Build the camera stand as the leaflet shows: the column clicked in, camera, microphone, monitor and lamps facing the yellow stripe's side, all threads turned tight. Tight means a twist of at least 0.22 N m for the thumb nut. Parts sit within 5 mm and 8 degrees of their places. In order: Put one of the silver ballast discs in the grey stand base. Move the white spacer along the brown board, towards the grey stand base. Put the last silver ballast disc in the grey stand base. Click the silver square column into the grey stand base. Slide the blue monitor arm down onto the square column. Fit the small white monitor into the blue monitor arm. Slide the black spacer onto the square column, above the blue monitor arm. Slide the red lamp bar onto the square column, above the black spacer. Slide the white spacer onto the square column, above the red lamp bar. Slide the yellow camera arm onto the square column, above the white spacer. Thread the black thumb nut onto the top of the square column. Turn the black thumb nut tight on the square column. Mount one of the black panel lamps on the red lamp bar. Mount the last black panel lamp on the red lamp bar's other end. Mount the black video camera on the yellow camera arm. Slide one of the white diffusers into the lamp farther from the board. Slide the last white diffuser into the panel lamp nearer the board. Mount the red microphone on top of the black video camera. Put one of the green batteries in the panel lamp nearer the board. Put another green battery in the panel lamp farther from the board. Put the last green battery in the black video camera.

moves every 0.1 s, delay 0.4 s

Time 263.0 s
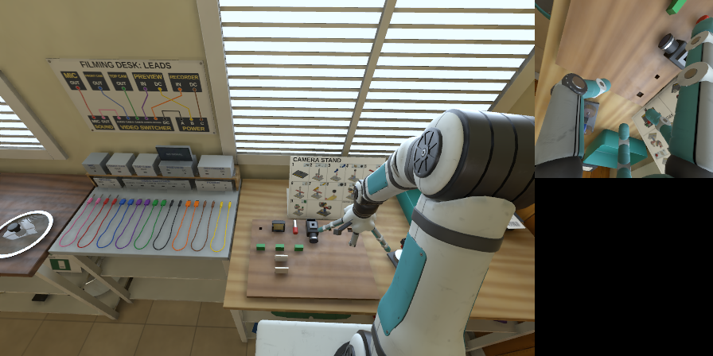C546 R573688364510599510539486591072t500456647i613464629m526536647r474536647l387464629e555543296

R445513528498522503500
R446513528497522503500
R446512528498522504500
R448512527498522504500
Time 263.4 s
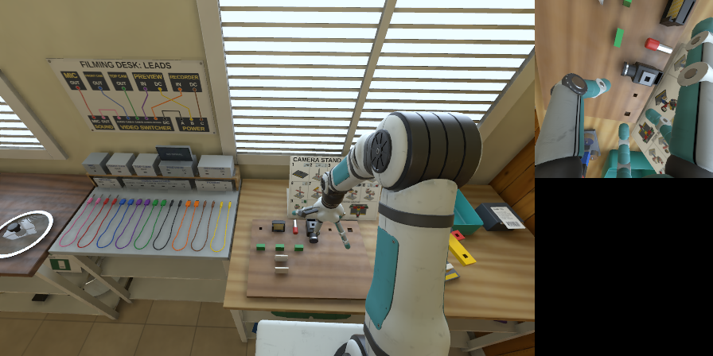C546 R549693377505600508566491575072t500456647i613464629m526536647r474536647l387464629e547549307

R454512523498520503500
R462512520499516502500
R476514513500510502500
R489515505500505502500
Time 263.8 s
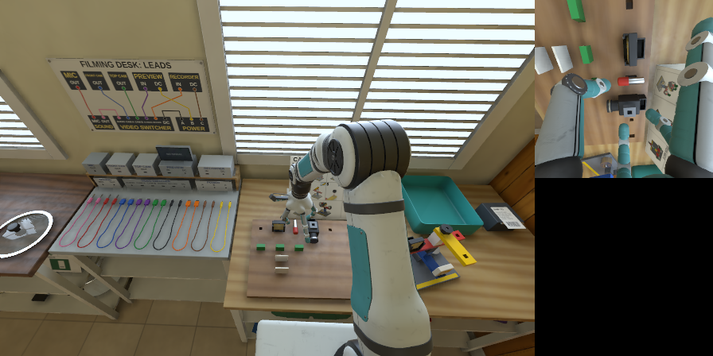C546 R528698388503600503585496552072t500456647i613464629m526536647r474536647l387464629e537560318

R497509501
hold
hold
hold
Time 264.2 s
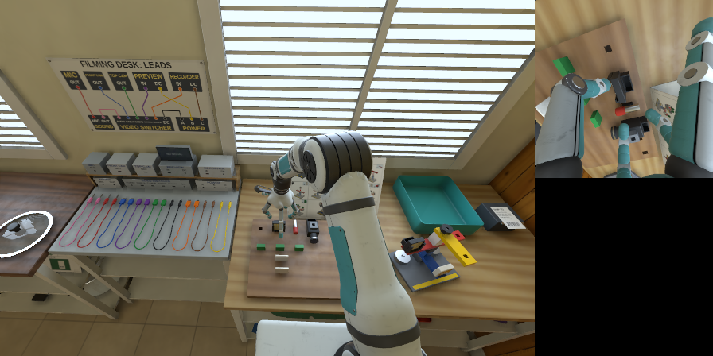C546 R511705396501600500596499529072t500456647i613464629m526536647r474536647l387464629e529570325

hold
hold
R502499499
hold
R502499499
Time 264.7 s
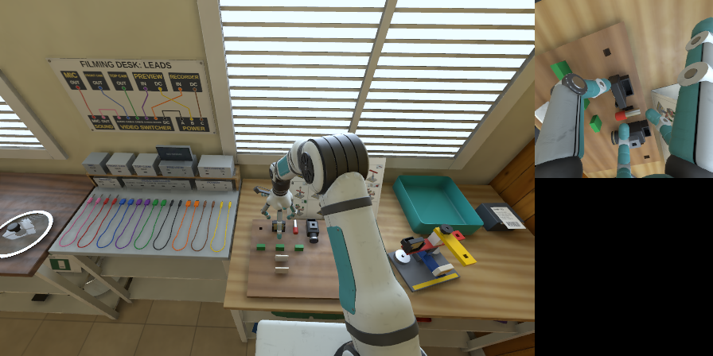C546 R510707397500600500596500529072t500456647i613464629m526536647r474536647l387464629e528572326

hold
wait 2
R501505499
R501513499
R501519499
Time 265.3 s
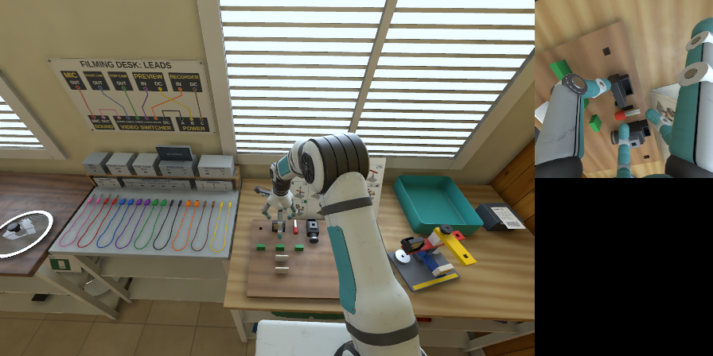C546 R511707397500600500596500529072t500456647i613464629m526536647r474536647l387464629e528572326

R501520499
R501517499
R500511499
R500505499
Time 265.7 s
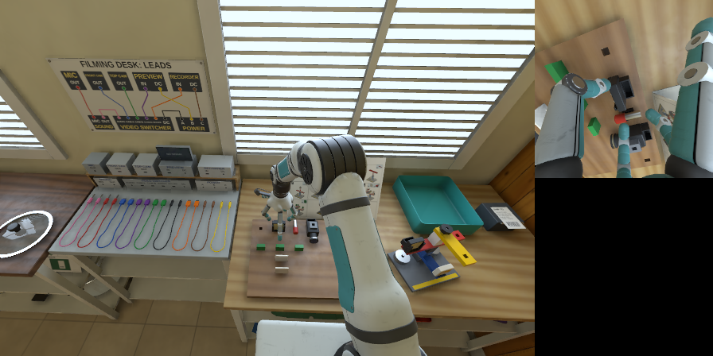C546 R511710397500600500596500529072t500456647i613464629m526536647r474536647l387464629e528574328

hold
hold
hold
Rt500504500m498497500r502497500
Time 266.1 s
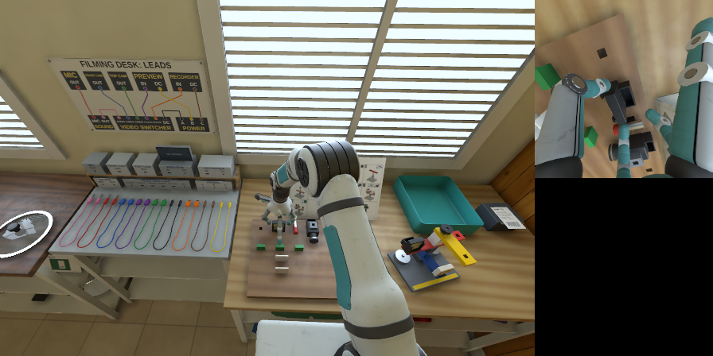C546 R511718397500600500596500529072t500456647i613464629m526536647r474536647l387464629e527579330

Rt500507500m496494500r504494500
Rt500510500m494491500r506492500
Rm493491500r507491500
Rt500507497i499500501m496495498r504495498l502500502
Rt500518491i497501503m492489493r509486493l504501504
